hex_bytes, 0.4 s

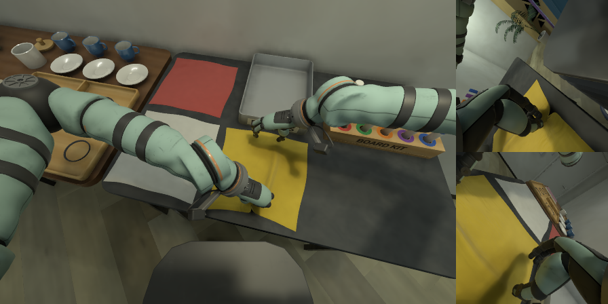R 111 431 284, 0 99 14, -97 -4 26, 50, tips 13 8 104, 18 70 105, 3 70 105. L 63 438 107, 7 99 13, -97 3 26, 0, tips 12 -31 104, 18 -42 105, 4 -41 105. Base. Head 0 49. Camera 468, 0 88 48, 100 0 0

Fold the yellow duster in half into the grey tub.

7F37FD81680986580218A7FF74D8008008B28007FD8B78007F77FF82D7F08757FCD998008517FE80078780380077A803800800800800800
